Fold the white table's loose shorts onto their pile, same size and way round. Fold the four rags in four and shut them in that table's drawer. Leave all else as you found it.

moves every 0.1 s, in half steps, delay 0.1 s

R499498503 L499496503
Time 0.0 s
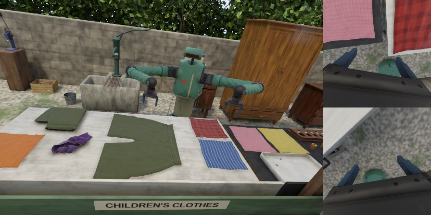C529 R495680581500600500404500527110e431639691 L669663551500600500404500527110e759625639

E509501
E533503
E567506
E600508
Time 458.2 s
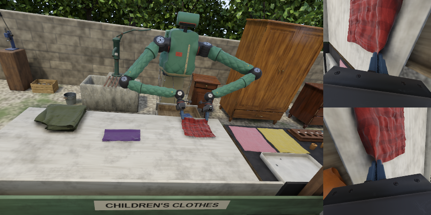C529 R569684542521574436507433426003e434638602 L622685548493574433492567574003e730589628

hold
R498496502498500500510 L498496502498500498510
R498496502498500500517 L498494502498500498518
R498496502500500500500 L498494502500500500500
hold
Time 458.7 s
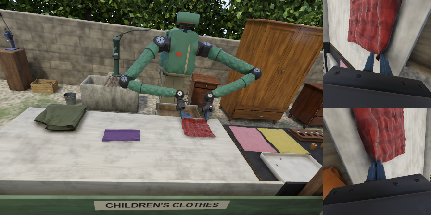C529 R569684542521573435507433426020e434638602 L622684548493573432492567574021e730588628

R500496502
hold
hold
hold
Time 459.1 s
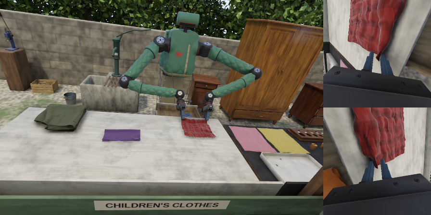C529 R569684542521573435507433426020e434638601 L622684548493573432492567574021e730588628

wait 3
R492482516500500500503 L500482518
R488468530500500500505 L502468532500500500504
R490458530506500500500 L502458530506500500500
R494456516512500502500 L500456514512500500500
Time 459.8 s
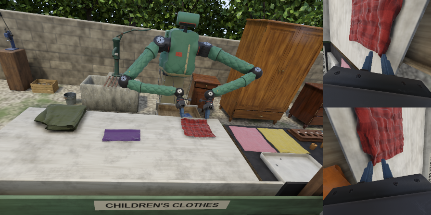C529 R568679546521574437508434425025e432637602 L623679552493575434492566575025e733586631

R498456490520502504500e514466464 L500456488520498498500
R502462466526502506503 L500460466528498498504
R504466450530502506500 L498464448530498500500e470438446
R504468444530502506500 L498468440530498500500
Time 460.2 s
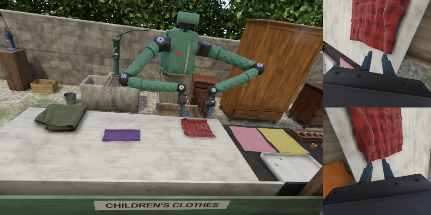C529 R568671540517585451509449415028e436629593 L623671546494585448492551585029e730574625

R504472440530502508500 L498472436532498500500
R504480442528502508503 L500480438530498500500
R506490446524502506500 L500490442526498498500
R504496446520502506500 L500496444522500496503
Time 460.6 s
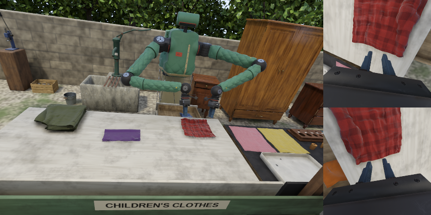C529 R570667527512595469510468406031e444624585 L623668532495595468490531594029e723566615

R504500444520502506500 L500498440520500496500e450492446
R504502444520500506500 L502502438520498496504e444498444
R504506442518500508500 L502506436520498496500e442508444
R504508438518502508503e562488468 L502510434520500498500e438516444
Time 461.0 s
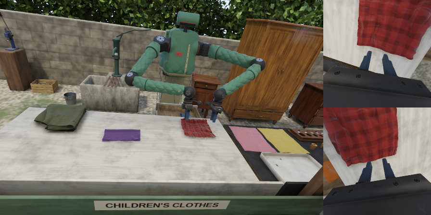C529 R571668516507598482510482402031e451621580 L624668520497598481490518598033e716564607

R504518438520502506500 L504518432520500498500
R504514434518500506500 L504516430518498496500
R504522450514500506500 L502520446516498496500
R502514464508500504500 L500512462510500498500
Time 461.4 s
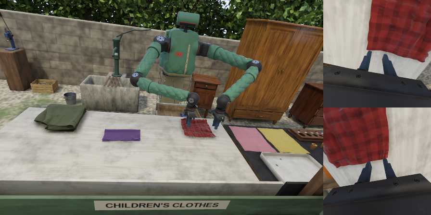C529 R573673501501600498510498401034e466618573 L625673503500600498490502599033e701568595

R498504484504500502500 L500504482504500498500
hold
hold
hold
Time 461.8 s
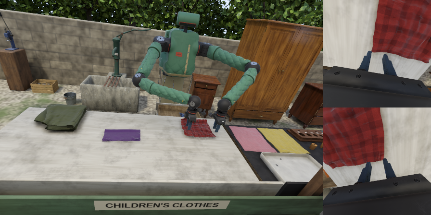C529 R573674499500600500511500401034e468618572 L625674501500600500490500599033e699570593

hold
hold
R498500500 L498500500
R498500500 L498498500
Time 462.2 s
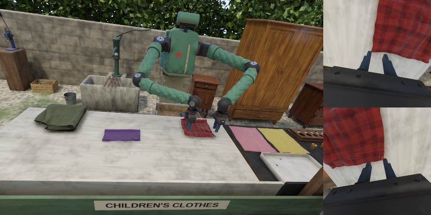C529 R572674498500600500510500401034e469618572 L625675501500600500490500599033e699570593

hold
hold
hold
R500506502 L498506504
R500516502 L498516508e482518490
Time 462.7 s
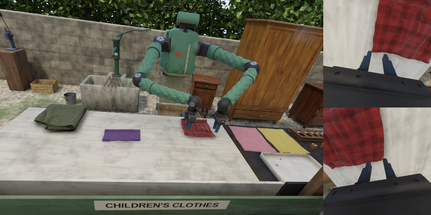C529 R573675498500600500510500401034e469618573 L625675500500600500490500599033e698570593

R500524502 L496524510e480522488
R500528502 L496528508e478528486
R502534504 L496534508e480532490
R500532502 L498530506e478532488
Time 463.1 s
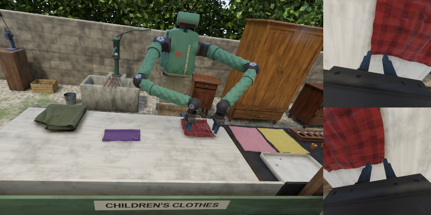C529 R573681498500600500510500401034e470621573 L625681502500600500490500599033e697573593

R500532502 L498530504e478532490
R498532504 L498530504e476534488
R500524502 L498524502e478530490
R498516502 L498518504e480526490
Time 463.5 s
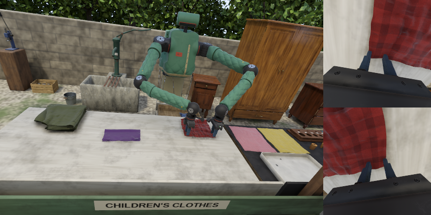C529 R573688498500600500511500401034e471623574 L625687502500600500490500599033e696576592

R498506502 L498506502
R498506502500502500497
hold
R498506502500500500500
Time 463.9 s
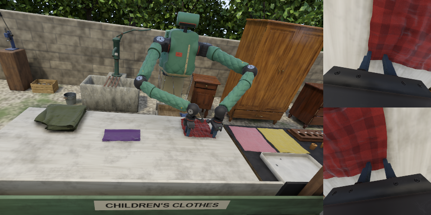C529 R573689498500600500510500400034e472624575 L625689502500600500490500599032e696577592

hold
hold
hold
R498506502500500500494 L498504502500500500492
hold
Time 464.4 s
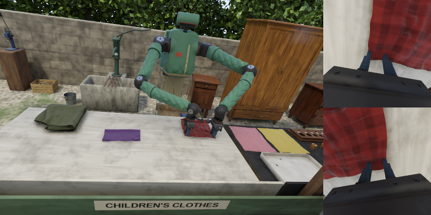C529 R573689498500600500510500401026e472624574 L625689502500600500490500600032e695577592

R496504502
hold
R498504500500500498493 L500504502500500500494
hold
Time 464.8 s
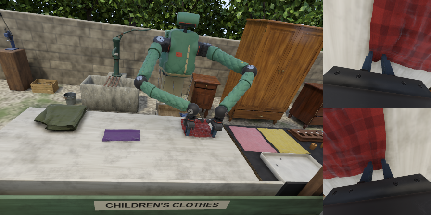C529 R573689498500600500510500401020e472624574 L625689502500600500490500600020e695577592

L500504502
hold
R496504502500500500494 L500504502500500500494
L500502500
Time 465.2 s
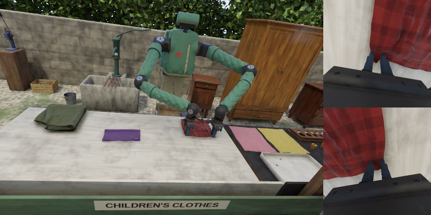C529 R573689498501600500510500401014e472624574 L625689502500600500490500600014e695577592

R496502500
hold
R496502502500500500493 L500502502498500498493
R496502502500500500493 L500502502498500498493
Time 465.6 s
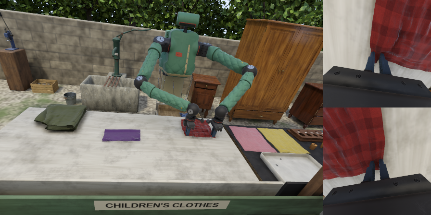C529 R573689498501600500510500401004e472624574 L625689502500600500490500600004e695577592

R496502502500500500495 L500502502500500500495
hold
R498502502
hold
hold
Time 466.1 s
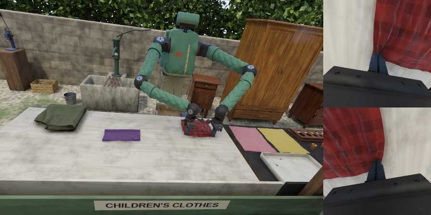C529 R573689498501600500510500401002e472624574 L625689502500600500490500600002e696577592

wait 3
R498484500 L500484500
R500464498 L500464498
R500442496 L500442496
R500430496e512468484 L500432498e494476494
R500424498 L498424498e492470492
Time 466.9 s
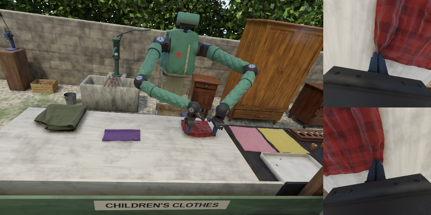C529 R574681496501600500510500401002e471620573 L625682501500600500490500600002e698572593

R500426500 L498424500
R498428498 L498428500
R498428498 L498428498
R498428498 L498426496e492474494
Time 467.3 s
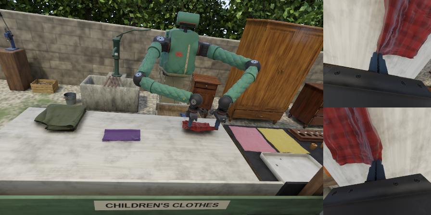C529 R574666496501600500510500401002e470613570 L625666500500600500490500600002e700564594

R498430498 L500428498e490472492
R498426498 L498426498
R500428496 L498430498
R500430492 L498428492
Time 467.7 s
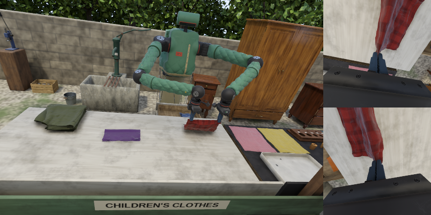C529 R574652495501600500510500401002e470608568 L625653499500600500490500600002e701558595

R500430488 L500428488e482480488
R498428486 L500430486e478476486
R500432488 L498432486
R500442490e522468486 L498442490
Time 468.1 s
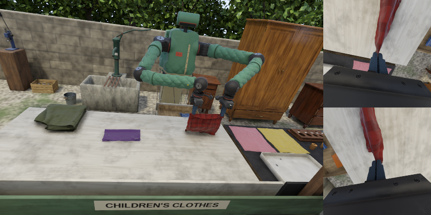C529 R574636492501600500510500401002e472600565 L626636496500600500490500600002e701550595

R500458492 L500456492
R498478496 L498478498
L498492500
hold
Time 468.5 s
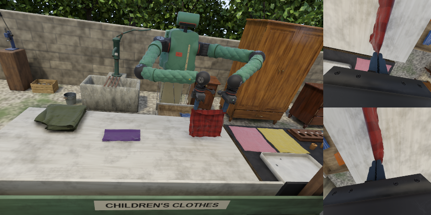C529 R575629490501600500510500401002e473596563 L626629495500600500490500600002e701548595

hold
hold
hold
R496494506 L498494504
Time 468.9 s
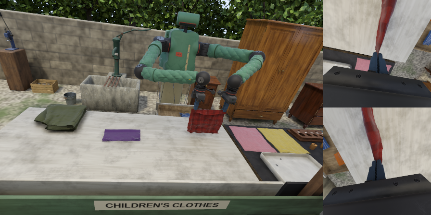C529 R575629490501600500510500401002e472596563 L626629494500600500490500600002e701548595

L496494506
hold
hold
hold
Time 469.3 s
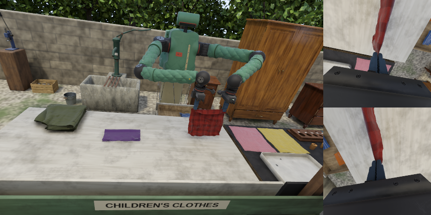C529 R574628490501600500510500401002e472596563 L625629495500600500490500600002e701547595

L498496502
hold
hold
hold
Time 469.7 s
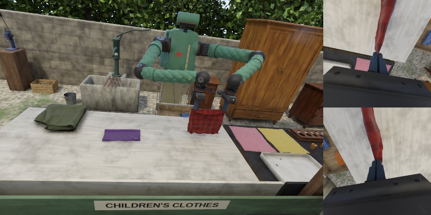C529 R574629490501600500510500401002e472596563 L626629495500600500490500600002e701547595

hold
hold
hold
hold
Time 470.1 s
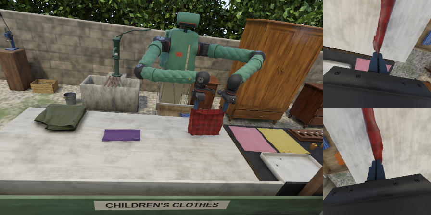C529 R574629490501600500510500401002e472596563 L626629495500600500490500600002e701547595

hold
hold
hold
hold
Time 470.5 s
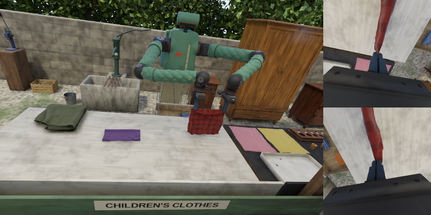C529 R574629490501600500510500401002e472596563 L626629495500600500490500600002e701547595

hold
hold
hold
hold
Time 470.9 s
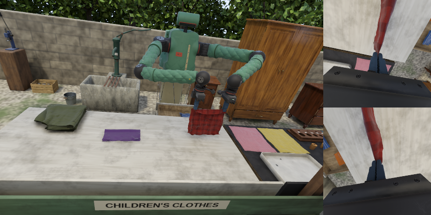C529 R574629490501600500510500401002e472596563 L626629495500600500490500600002e701547595

hold
R498512504 L498512504
R498528506 L498528506
R496542508498500500500 L496542510498500498500
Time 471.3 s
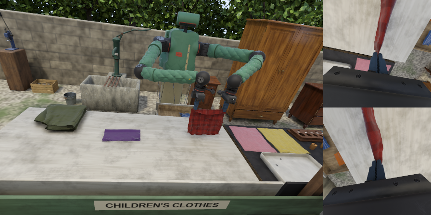C529 R574629490501600500510500401002e472597564 L626630495500600500490500600002e701548595

R496546512496500500500 L496546516496500498500e488528488
R496546524492500500500 L496546526492500500500e500524498
R496540534490500498500 L494540534490500500500
R494540544490500498500 L494538544490500498500
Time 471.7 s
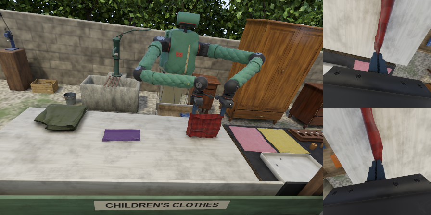C529 R574641494501600496510496401002e468604567 L625641499500600496490504599002e704552597

R492538546490500498500 L494536546490500498500
R494540546492500500500 L494538546492500500500
R494538544494500500500e486524516 L494540544494500500500
R494538544494500498500e484522516 L494538544494500500500
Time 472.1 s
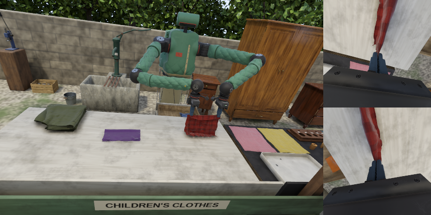C529 R573649502501599490510489401002e463609570 L624649507501599490490510599002e708555600

R492534544494500498500 L492534544492500500500
R492534546494500500500 L494534546494500498500
R494532546494500500500 L494532546494500498500
R494532546 L494532546e500518500
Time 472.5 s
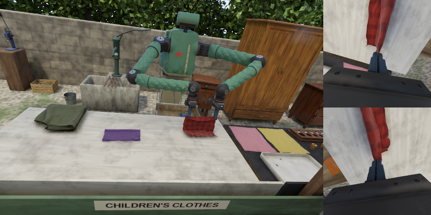C529 R572658513502599484510484402002e456615575 L623658518502599485490515598002e713559604

R494534548 L494532548
R494532548 L494530548
R492530548502500500500 L494530548502500500500
R492530548 L492530548504500500500
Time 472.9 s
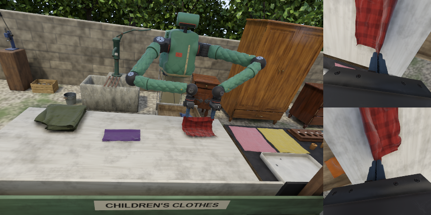C529 R571665522502599484510483402002e453620578 L622665526502599483490517598002e715561606

R494528546502500500500 L492528546
R494524538504500500500 L494524538502500500500
R496516528 L496516530e498512498
R498506516 L498506516e494502494
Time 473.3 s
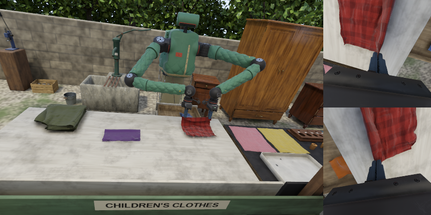C529 R570672532502599486510486401002e450624582 L621672536501599486490514598002e716564608

Le492502492
hold
hold
hold
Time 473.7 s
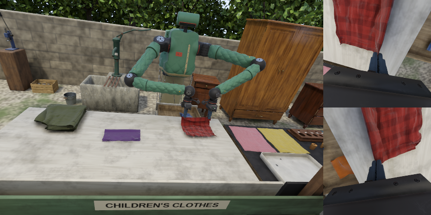C529 R570673533502599486510486401002e450624582 L621673538501599486490514598002e716564608

hold
hold
L498496500
hold
hold
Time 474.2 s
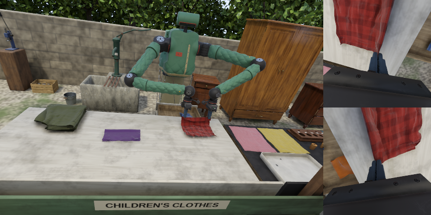C529 R570673533502599486510486401002e450624582 L621673537501599486490514598002e716564608

hold
hold
R498492494508500500500 L500490496508500500500
R500486482516500502500 L502486486518500502500
R502484470524500504500 L502484476526500502500
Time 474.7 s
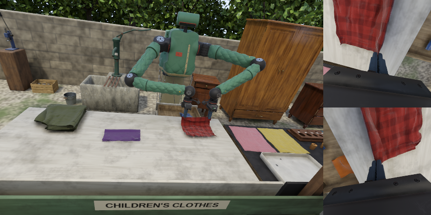C529 R570672531501600492510492401002e452623581 L621672536501600492490508599002e715563606

R504484462530500504500 L504486470530500502500
R504488458532500502500 L502490462532500502500
R502494458532500502500 L502494458532500504500
R502496456530500502500 L500496456532500504500
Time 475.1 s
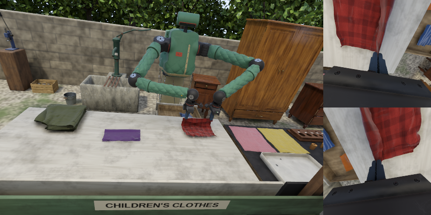C529 R571670522499599516510516402002e462621576 L622670527498599516490484598002e708566600

R504498456530500504500e572484470 L502496456530500502500e432528454
R504502456530500504500e574470466 L504502456528500502500e428532450
R502508458528500504500e576464466 L504510458528500502500e422542450
R502516460526500502500e582468470 L502518462528500502500e418550450
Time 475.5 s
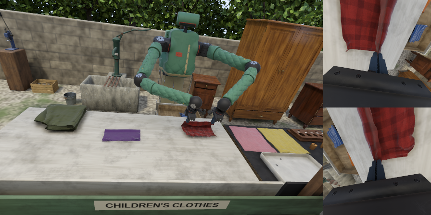C529 R572671512496592538509538408002e474615570 L623672517496593538491462592002e696571591

R502524462528500502500e592468472 L502522462528500502500
R502528462526500502500e606480476 L502528464528500502500
R502528464524500504500e616490486 L502530466526500502500
R502532472522500504500 L502530470522500500500
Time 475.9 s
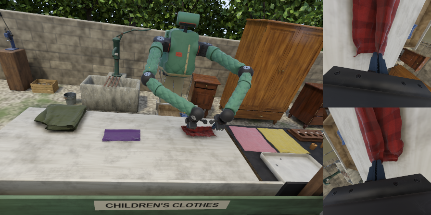C529 R573678503495582556508557418002e491611565 L624678509494582557492443582002e680581583

R500530474520500502500 L502530474520500500500
R500524484516500502500 L500526482516500500500
R498516492510498502500 L500520490510500500500
R496506500 L500508496
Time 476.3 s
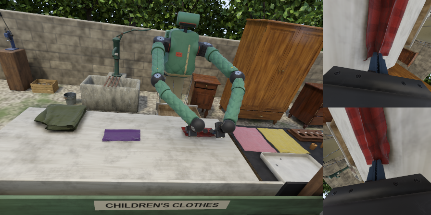C529 R574684497493574566507567426002e509611565 L625684503493575566492433574002e665590579

R496498506500500500500
hold
L498496504
hold
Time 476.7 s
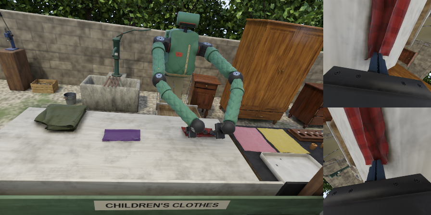C529 R574684498493575566507567426002e509611566 L625685503493575566492434574002e665590579

R500498504500500500510 L500498502502500500510
L500496502500500500509
R498494506500500500520 L498494504500500500520
L498492504
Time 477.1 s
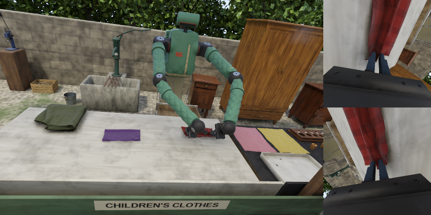C529 R574684497493574566507567426022e510611565 L625685503493574566493433574015e665590579

R496494506
hold
hold
hold
hold
